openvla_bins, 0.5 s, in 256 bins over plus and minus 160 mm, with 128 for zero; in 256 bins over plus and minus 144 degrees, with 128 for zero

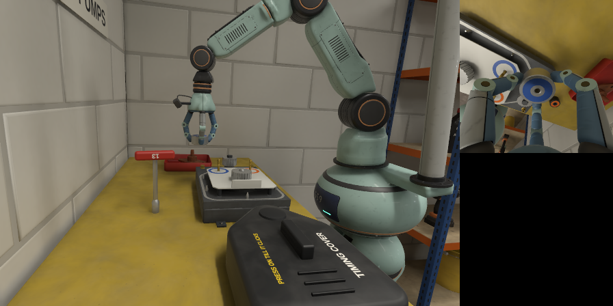R -98 -47 856, -6 98 21, -18 -22 96, 48, tips 0 -31 145, 30 17 146, -26 16 145. Base. Camera 1161, 5 -98 -21

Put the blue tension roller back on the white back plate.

175 160 93 128 128 128 60 128 128 128 128 128 128 128 128 128 128 128 128
